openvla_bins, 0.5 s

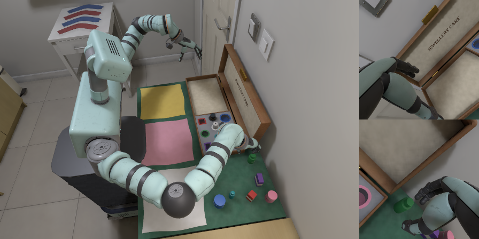R 279 133 853, 7 60 80, 99 -15 3, 43, tips 13 11 104, 18 67 105, 3 67 105. L 51 -299 998, 7 60 80, -99 15 -3, 81, tips 13 10 103, 18 -89 104, 3 -90 105. Base. Camera 883, -7 -60 -80

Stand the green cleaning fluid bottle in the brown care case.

159 149 160 128 128 128 135 128 128 128 128 128 128 128 128 128 128 128 128 128 128 128 255 128 128 128 128 128 128 128 128 128 128 128 128
